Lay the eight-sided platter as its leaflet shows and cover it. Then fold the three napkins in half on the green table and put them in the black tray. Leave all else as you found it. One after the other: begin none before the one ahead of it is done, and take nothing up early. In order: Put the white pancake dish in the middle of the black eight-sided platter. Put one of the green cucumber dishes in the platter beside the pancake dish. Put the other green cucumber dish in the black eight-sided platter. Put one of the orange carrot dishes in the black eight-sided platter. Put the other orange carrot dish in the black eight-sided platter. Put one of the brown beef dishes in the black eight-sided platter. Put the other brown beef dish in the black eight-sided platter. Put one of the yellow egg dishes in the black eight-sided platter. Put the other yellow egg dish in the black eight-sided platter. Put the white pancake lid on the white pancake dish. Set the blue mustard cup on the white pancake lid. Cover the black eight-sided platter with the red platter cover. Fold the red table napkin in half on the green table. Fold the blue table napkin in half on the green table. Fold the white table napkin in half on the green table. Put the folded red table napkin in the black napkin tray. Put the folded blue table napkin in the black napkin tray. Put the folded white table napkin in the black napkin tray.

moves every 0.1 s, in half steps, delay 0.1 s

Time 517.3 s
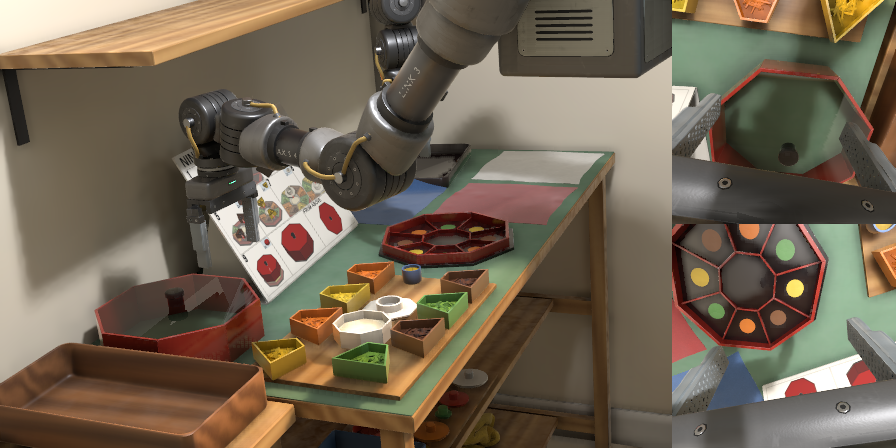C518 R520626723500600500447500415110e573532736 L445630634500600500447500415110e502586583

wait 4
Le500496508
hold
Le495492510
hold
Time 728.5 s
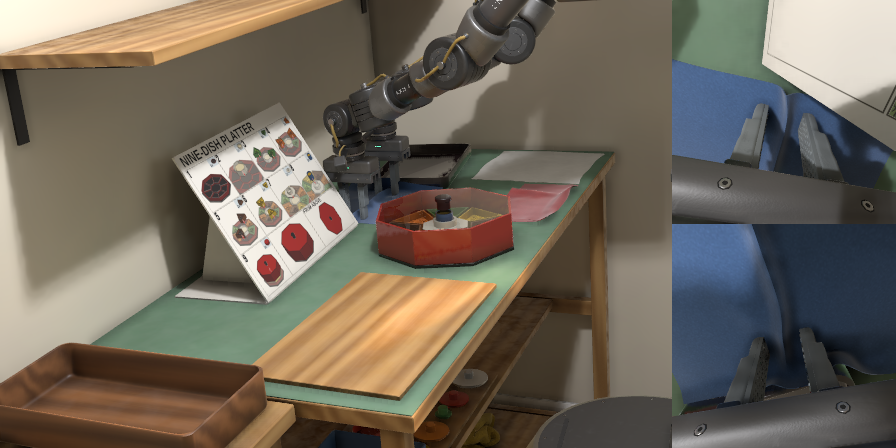C518 R508669821500600500410500543024e581588820 L490669782500600500410500543024e546582738

R499506503500500500494 L499508498500500500494
L499506498
R498506501500500500493 L499506498500500500493
hold
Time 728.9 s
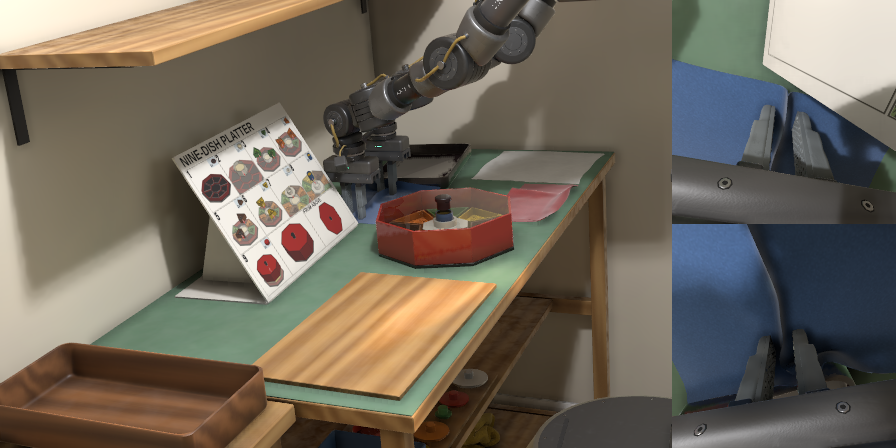C518 R508669821500600500410500543018e581588821 L491669782500600500410500543018e546582738

R501508502500500500494 L500506500500500500494
R501506502500500500494 L500506500500500500494
hold
L500506500499500498495
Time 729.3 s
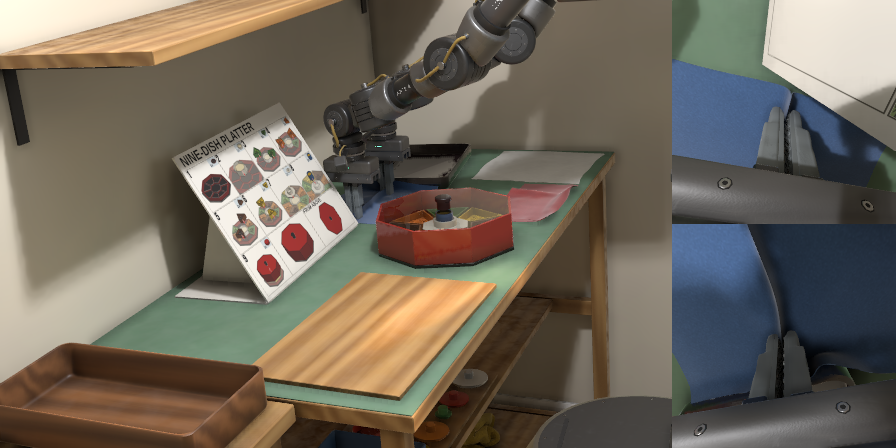C518 R508669821500600500410500543003e582588821 L490669782499600500410499543003e546582738

hold
hold
R499508503
hold
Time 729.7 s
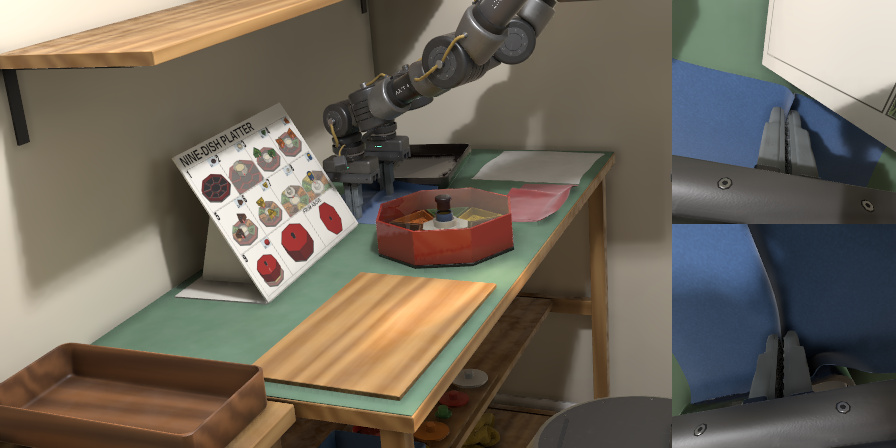C518 R508669821500600500410500543003e582588820 L490669782500600500410500543002e545581739

hold
R499506503 L499508498
hold
hold
L500506500
hold
R501508502
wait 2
R499506503
hold
L500508500
hold
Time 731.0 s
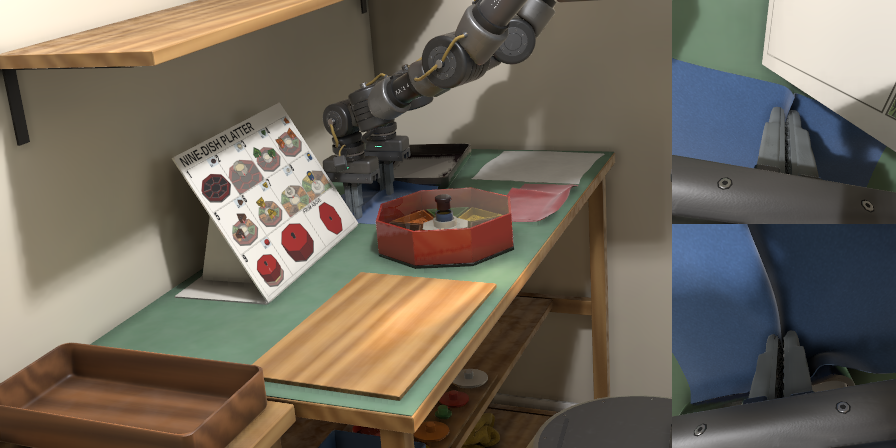C518 R508669821500600500410500543003e581588821 L490669782500600500410500543002e545581739

L500506500
R501508502
hold
hold
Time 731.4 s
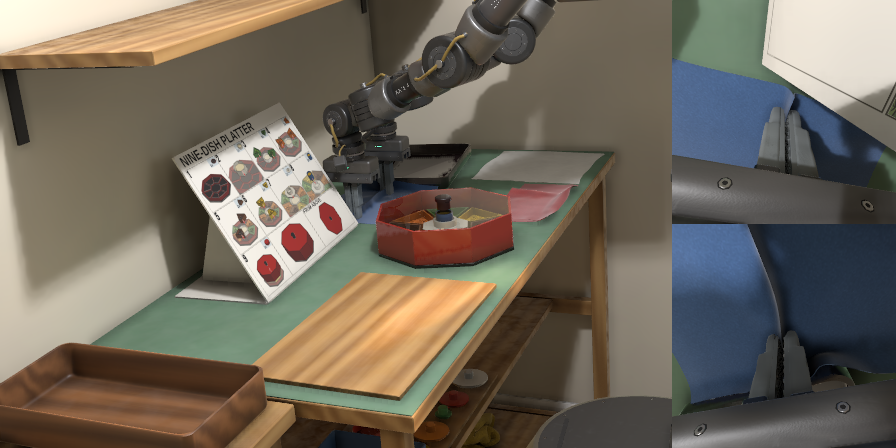C518 R508669821500600500410500543003e581588820 L490669782500600500410500543002e545581739

hold
R499506503
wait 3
R501508502
hold
L500508500
R499506503
L500506500
hold
R501508502
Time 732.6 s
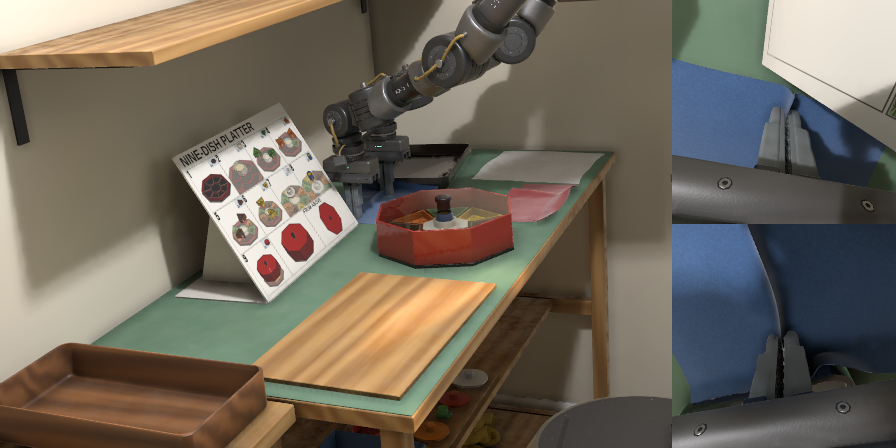C518 R508669821500600500410500543003e581588820 L490669782500600500410500543002e545581739

hold
hold
R499506503
hold
L500508500
R501508502
L500506500
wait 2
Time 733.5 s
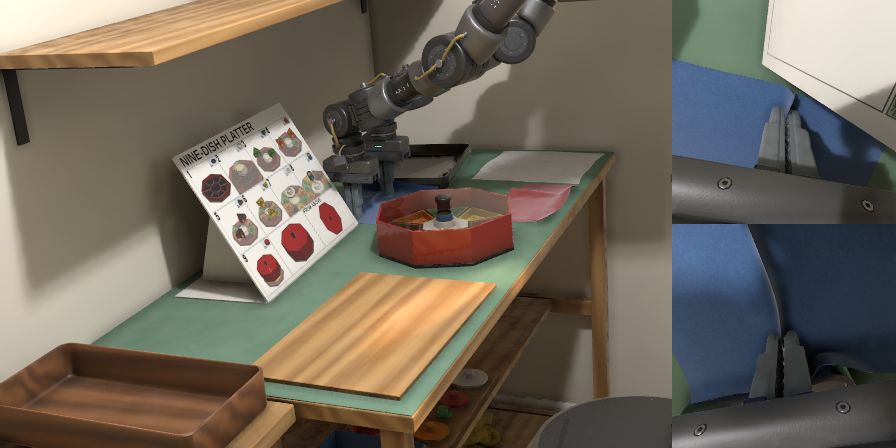C518 R508669821499600500410500543003e581588820 L490669782500600500410500543002e545581739

R501506502
hold
hold
R499508503
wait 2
R499504503 L500504500502500499500
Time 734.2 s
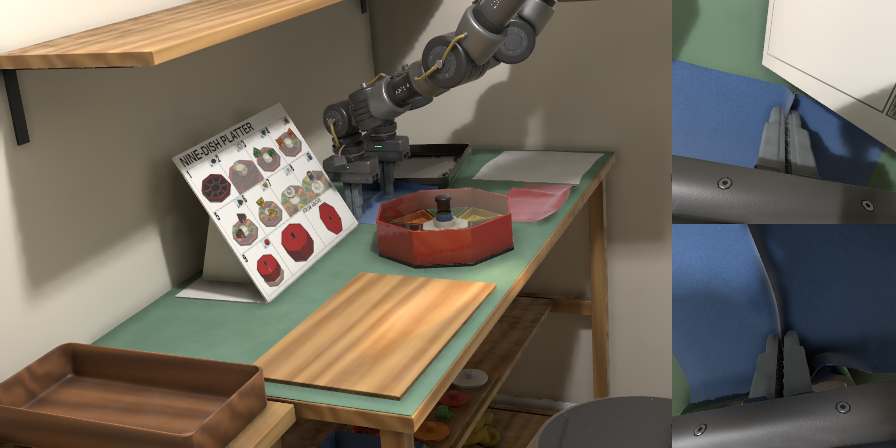C518 R508669821500600500410500543003e581588820 L490669782500600500410500543002e545581739

R499498503 L499498498503500501500
R499490503500502504500 L499490498504500503500
R500478500 L500478500503500505500
R503470498501500506500 L503468501503500505500
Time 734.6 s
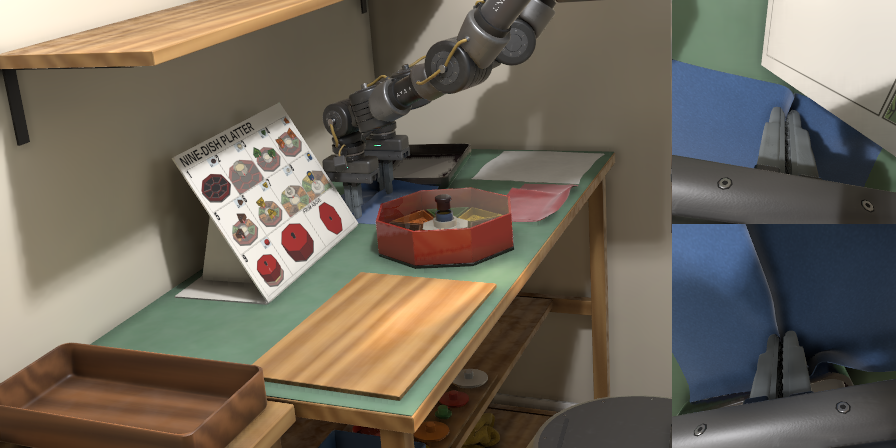C518 R508668821499600500410499543002e583589820 L490668782499600501410499543002e547584737

R502462499499500507500 L502464499505500504500
R503464501499500507500 L499464498506500506500
R499462503500500509500 L500464500506500506500
R503462501500500509500 L503462501504500507500
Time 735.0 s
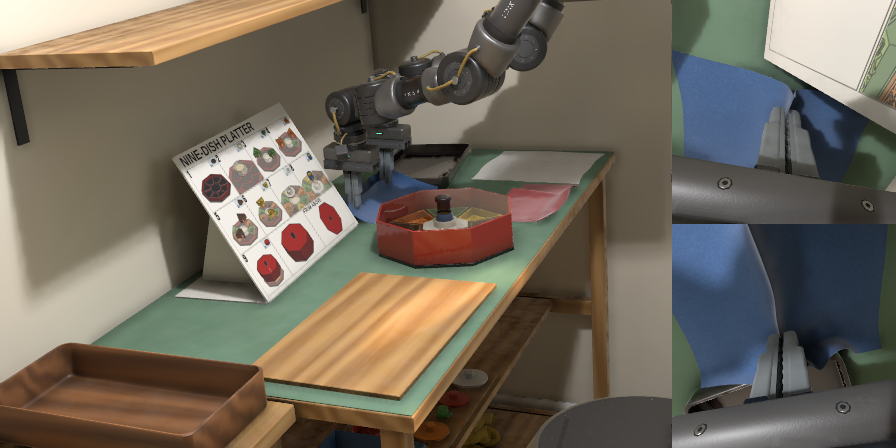C518 R508662821495600500410495543002e588592820 L490662782496600504410495543002e552589733

R507458501499500510500 L504458500505500509500
R511454499500500512500 L511456499506500510500
R512454498500500512500 L512454498507500512500
R513454499500500512500 L512454498507500512500
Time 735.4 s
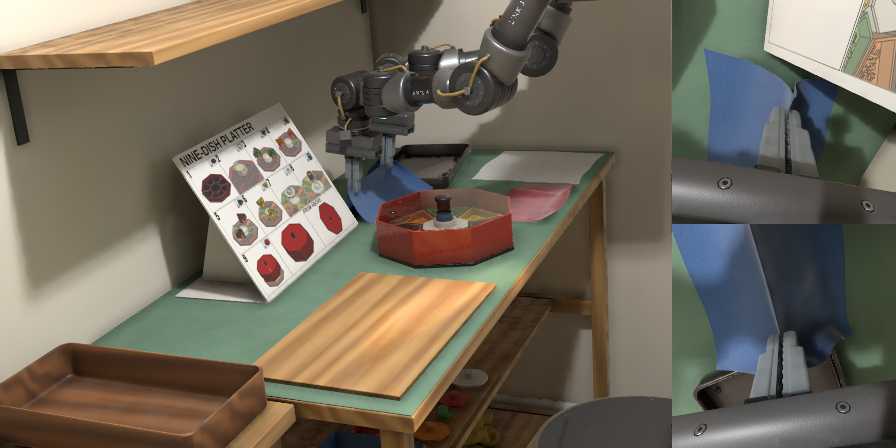C518 R509652821487599499411488543002e595596821 L491652782489599508410487543002e558593729

R516456500498500513500 L513456499506500510500
R522460502500500512500 L520460503505500509500
R529468507500500509500 L526466506505498509500
R538478511499500507500 L537476509504498507500
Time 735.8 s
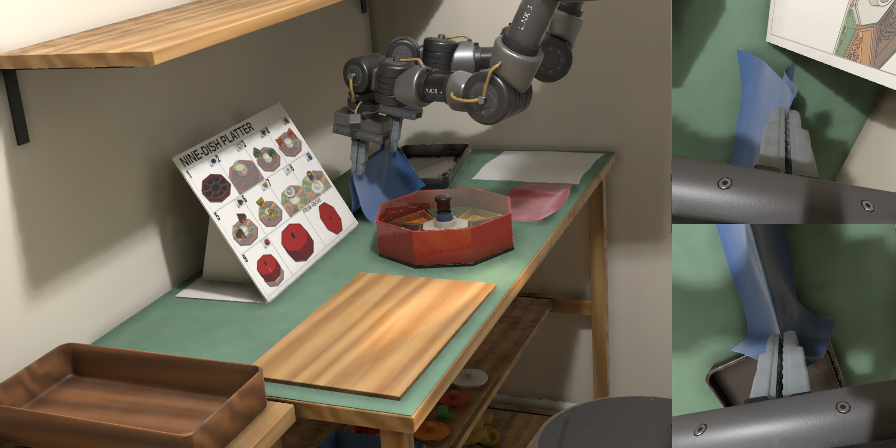C518 R513643821478598499412481543002e602600821 L494643782482598512412478542002e563597725

R545484514501500506500 L545482514503500505500
R548488516501500506500 L550488515504502503500
R549490518502500503500 L550490515504500503500
R551490517502500503500 L550490515504500503500
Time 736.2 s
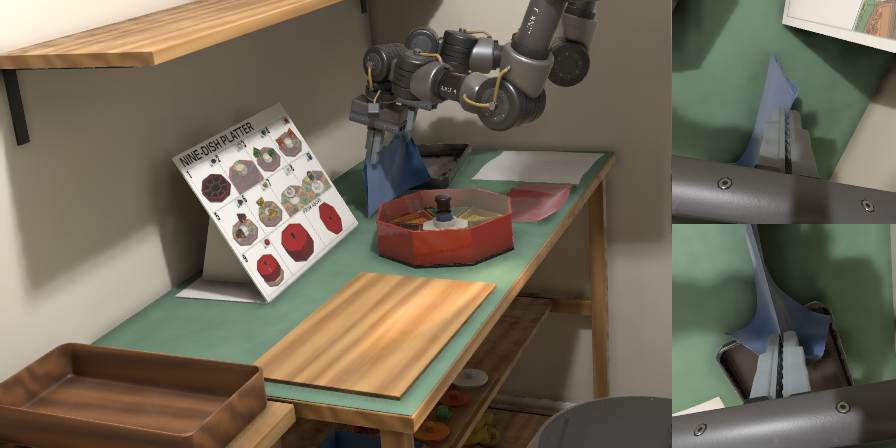C518 R521639823473596500413476543002e612603823 L503639784478596515413473541002e569600722

R551490517502500503500 L550490515504500503500
R547492515 L545490514
R539492512501502502500 L539492512501500502500
R526494510 L528494509501500502500
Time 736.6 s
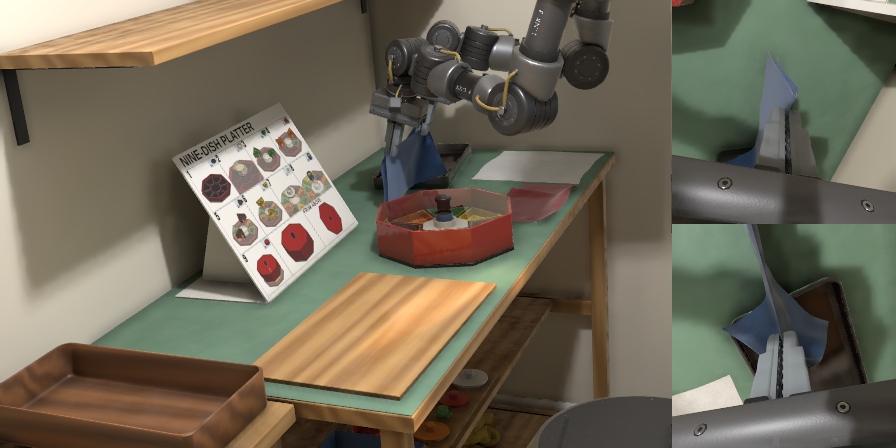C518 R531637827470596500414473543002e622606824 L513637788476596517413471540002e573602719

R517498506501500502500 L517498506
hold
R503500501
hold
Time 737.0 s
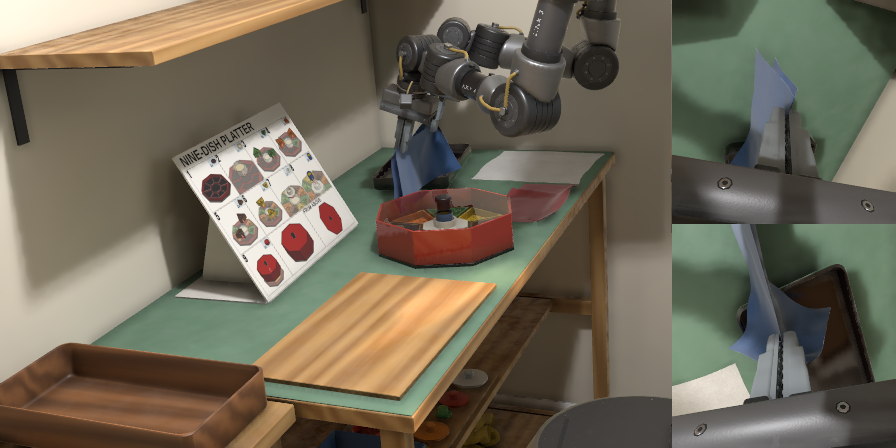C518 R536636828469595501414472543002e627607825 L517636789475595518413470540002e574603717

hold
hold
hold
hold
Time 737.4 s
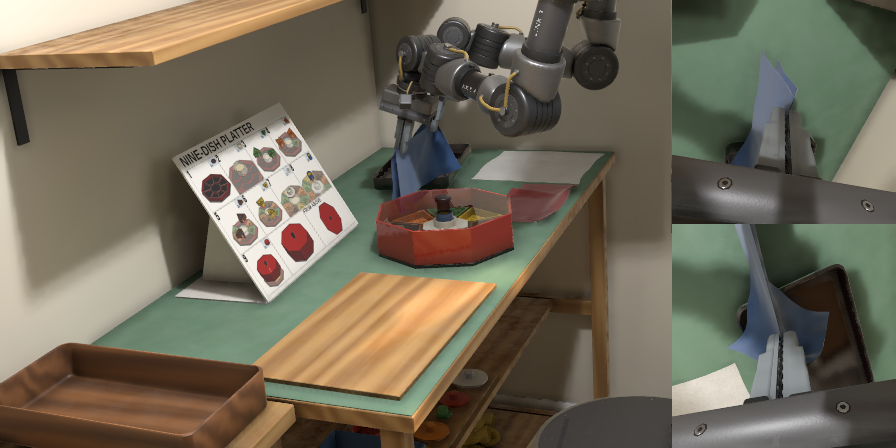C518 R536636828469595501414472543002e627607825 L517636789475595518413470540002e574603717

hold
hold
hold
hold
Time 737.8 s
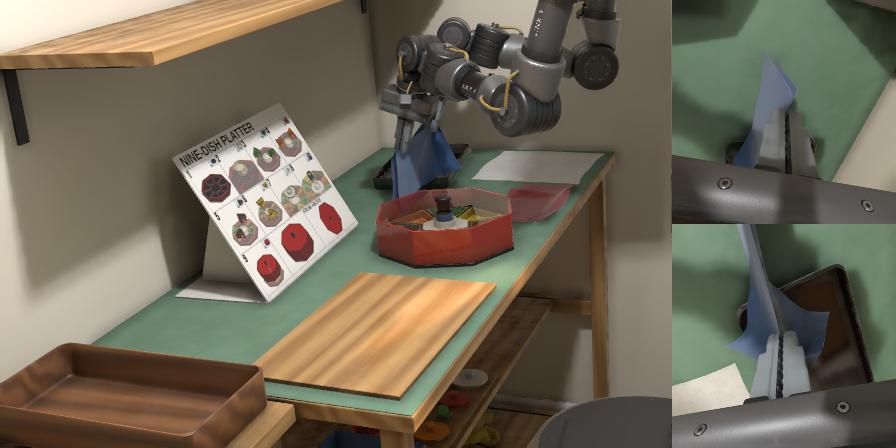C518 R536636828469595501414472543002e626607825 L517636789475595518413470540002e574603717

hold
hold
hold
hold
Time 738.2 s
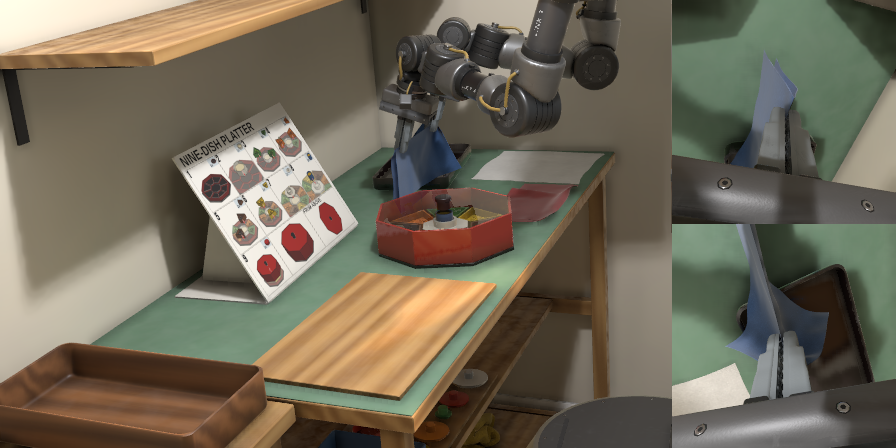C518 R536636828469595501414472543002e626607825 L517636789475595518413470540002e574603717

hold
hold
hold
R496500505502500499500 L497498502
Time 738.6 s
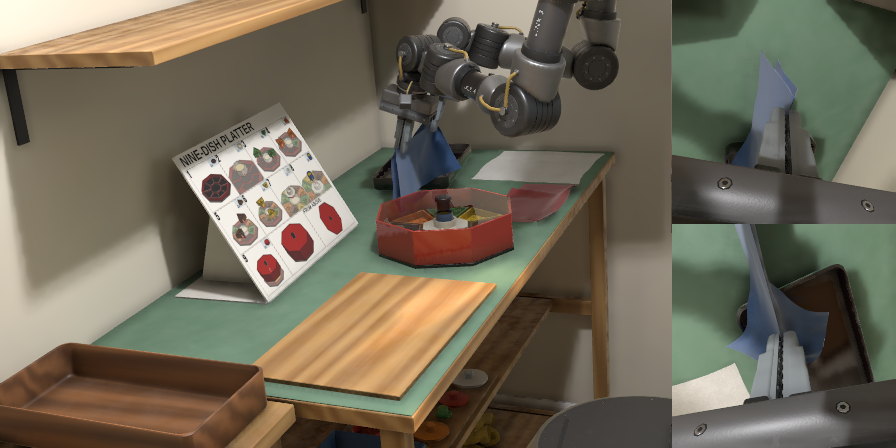C518 R536636828469595501414472543002e626607825 L517636789475595518413470540002e574603717

R492500509503500498500 L491498508
R482498517505502497500 L482498517
R474500524510502497500 L474498524
R467498530511502496500 L470498528497500499500
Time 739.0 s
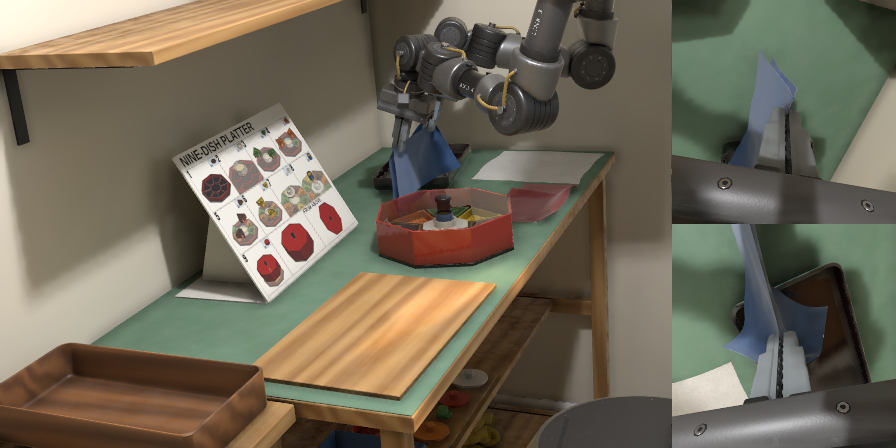C518 R534636830471596503414472543002e624606827 L515636791475595518413470540002e572602719

R465500531511500496500 L467500530
R470506528509500495500 L471504526
R479512519507502496500 L479510519499500498500
R490520510503502496500 L487518510
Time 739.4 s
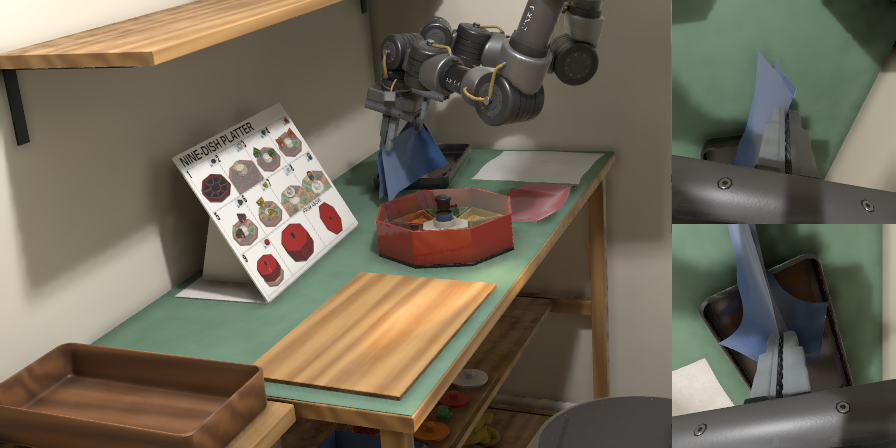C518 R528636835473596510414471541002e617604834 L510636796476596516413471540002e567598726

R497524504501500497500 L497524504496500497500
R507526496500500496500 L505526497
R514520492 L510522494499500498500
R521514488499500498500 L518516487499500498500
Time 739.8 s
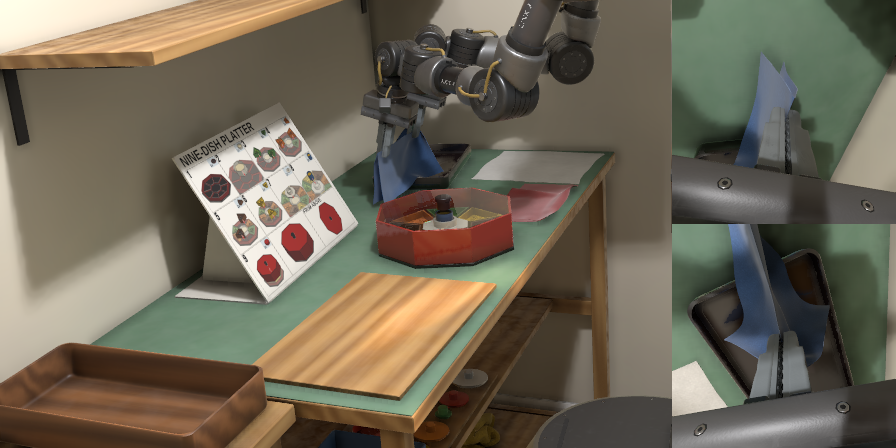C518 R526641837476596512413474541002e615604835 L508640798477596514413473541002e566597728

R526506485 L526508485499500498500
R531502482 L531502482
R533500481497500499500 L533500481
R532500480 L534502479499500498500
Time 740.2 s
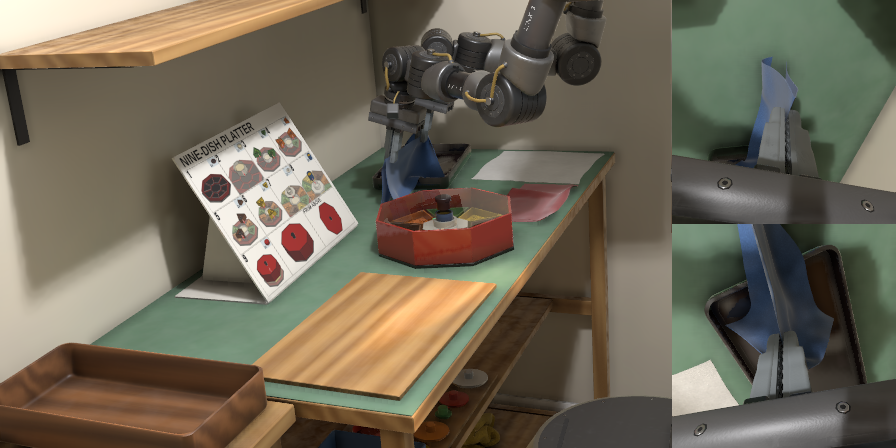C518 R530643835477597511413475542002e619605835 L512643796478597514412475541002e569599725

R532502480 L532502480
R532502480 L532500480
R535500480e532506496 L533500481
R533500481497500499500e531504494 L535502480
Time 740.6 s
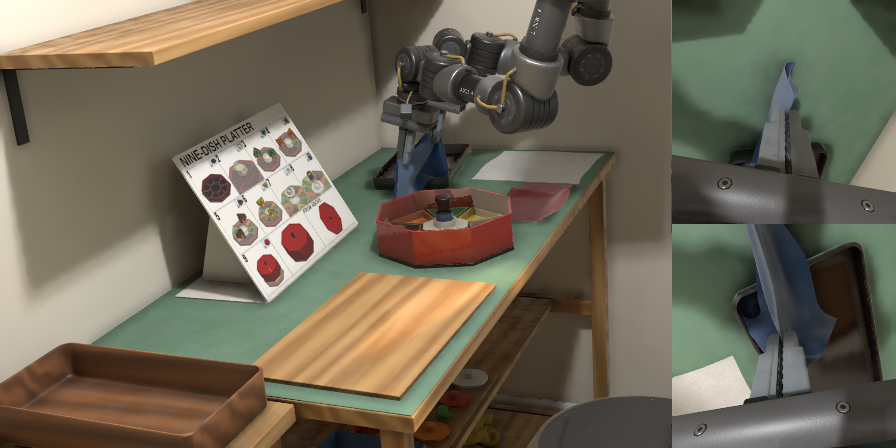C518 R538643830477597510413475542002e625606835 L519643791479597514412475541002e573602720

R533502481e530504497 L533502481499500498500
R531506482 L532504480
R531510482499500498500 L529510482
R528516484496498497500 L528516484499500498500
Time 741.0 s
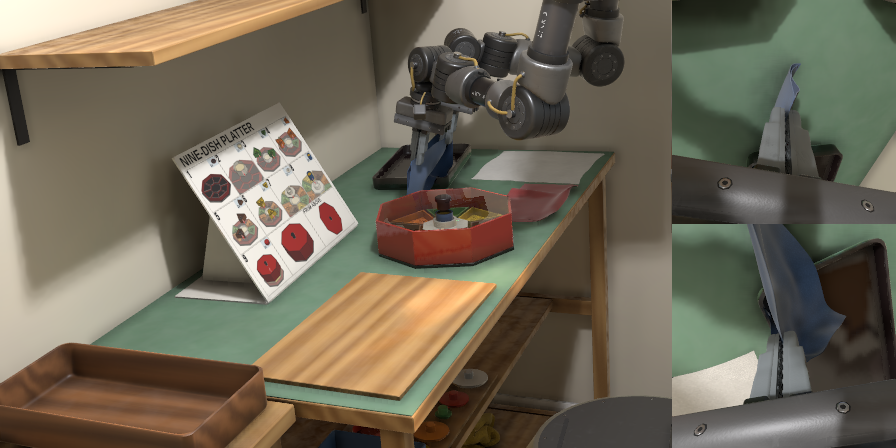C518 R544643827478597509413476542002e631606835 L525643788480597514412476541002e577604715

R528522484 L526520485498500497500
R527524483496500497500 L527524483
R526524485 L527526483498500497500
R524524486498500497500 L525526484
